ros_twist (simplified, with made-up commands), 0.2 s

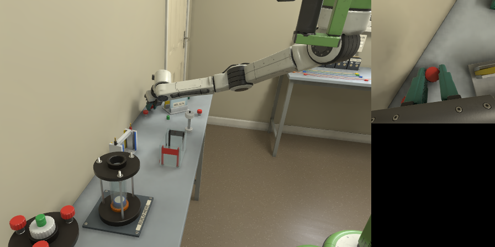R 1018 -292 27, 41 -40 -82, -70 -71 0, 24. Base. Camera 546 929 619, 20 -86 -46, -97 -25 5

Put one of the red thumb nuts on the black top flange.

twist: {linear: {x: -0.054, y: 0.124, z: 0.111}, angular: {x: 0.00, y: 0.00, z: 0.00}}
gripper: {position: 0.019}
cmd_vel: {linear: {x: 0.000, y: 0.000}, angular: {z: 0.00}}
